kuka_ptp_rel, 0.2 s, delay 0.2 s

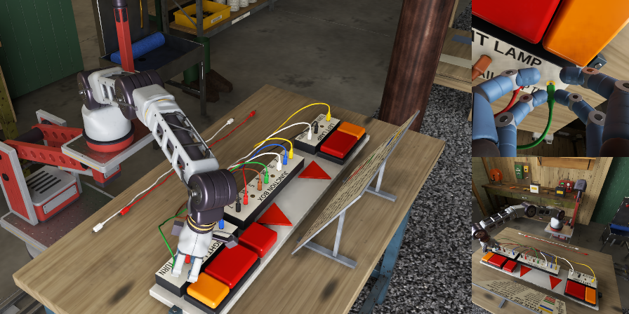R joints 26 62 39 -13 89 35, 931 -367 929, -24 -12 -96, 50 -87 -1, 20, tips 18 -18 131, 18 18 131, -18 11 143, -18 -11 143. Torso joints 353. Base. Camera 1446 -932 1807, -45 67 -60, 83 56 1

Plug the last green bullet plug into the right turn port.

PTP_REL {A1 0.04, A2 0.16, A3 0.39, A4 -0.01, A5 -0.53, A6 0.08}
GRIP(19.3)
